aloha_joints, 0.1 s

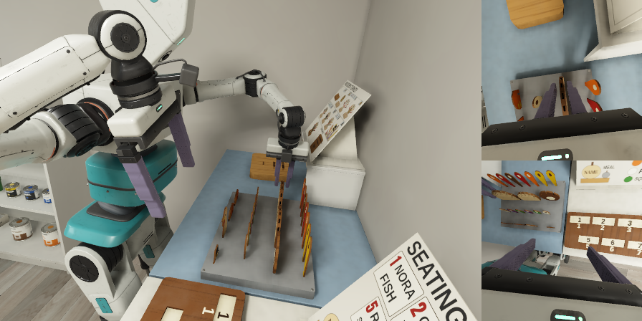R joints 135 83 -93 125 -57 102 -129, 314 -294 280, 17 25 -95, 3 -97 -25, 128. L joints 103 25 -107 89 -84 93 -25, 490 177 87, -2 26 -97, 100 7 0, 26. Torso joints 380. Base. Camera 529 -724 531, -19 90 -39, 97 24 7
[1.792, 0.443, -1.862, 1.546, -1.474, 1.625, -0.439, 0.20, 2.352, 1.446, -1.629, 2.181, -0.998, 1.772, -2.258, 1.00, 0.380, 0.000, 0.000, 0.000]

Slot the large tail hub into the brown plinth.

[1.765, 0.445, -1.875, 1.555, -1.500, 1.594, -0.429, 0.20, 2.352, 1.446, -1.629, 2.180, -0.998, 1.772, -2.258, 1.00, 0.380, 0.000, 0.000, 0.000]
